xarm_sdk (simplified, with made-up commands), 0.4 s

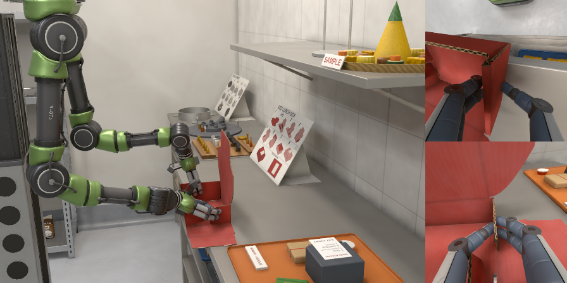R 525 -91 907, 90 -5 -43, -6 -100 -1, 0, tips 0 -8 145, 12 6 146, -12 6 146. L 506 132 900, 22 -35 -91, 12 94 -33, 11, tips 0 15 143, 12 -13 145, -12 -13 145. Base. Camera 195 -1541 1571, 21 94 -27, 97 -23 -3
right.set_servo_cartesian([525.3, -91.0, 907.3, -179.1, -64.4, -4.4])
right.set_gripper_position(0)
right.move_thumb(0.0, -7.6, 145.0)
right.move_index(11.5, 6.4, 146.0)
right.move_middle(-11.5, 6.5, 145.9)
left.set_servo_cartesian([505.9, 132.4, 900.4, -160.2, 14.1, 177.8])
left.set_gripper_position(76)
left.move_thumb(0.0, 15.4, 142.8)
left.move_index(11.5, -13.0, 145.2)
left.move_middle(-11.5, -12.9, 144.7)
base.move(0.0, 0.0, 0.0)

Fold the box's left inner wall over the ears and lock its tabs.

right.set_servo_cartesian([526.5, -90.1, 906.6, -179.6, -64.7, -5.1])
right.move_thumb(0.0, 10.7, 135.8)
right.move_index(11.5, -10.2, 137.5)
right.move_middle(-11.5, -11.3, 136.2)
left.set_servo_cartesian([505.9, 135.3, 901.1, -155.9, 13.8, 178.3])
left.set_gripper_position(0)
left.move_thumb(0.0, 1.8, 137.5)
left.move_index(11.5, -4.8, 141.6)
left.move_middle(-11.5, 1.4, 138.0)
